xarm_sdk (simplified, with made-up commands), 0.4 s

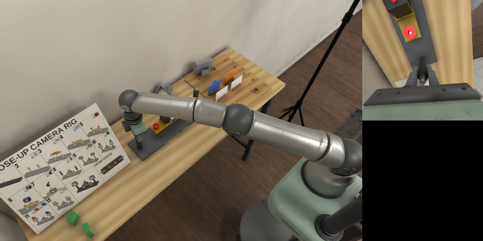R 642 401 107, 0 0 -100, -98 22 0, 24. Base. Camera 85 679 1060, 42 -39 -82, -67 -74 1
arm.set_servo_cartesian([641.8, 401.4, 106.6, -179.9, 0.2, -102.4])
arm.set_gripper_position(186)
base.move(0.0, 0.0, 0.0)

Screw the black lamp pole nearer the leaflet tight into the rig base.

arm.set_servo_cartesian([642.4, 400.8, 106.6, -179.4, 0.1, -118.8])
arm.set_gripper_position(86)
base.move(0.0, -0.1, 0.0)
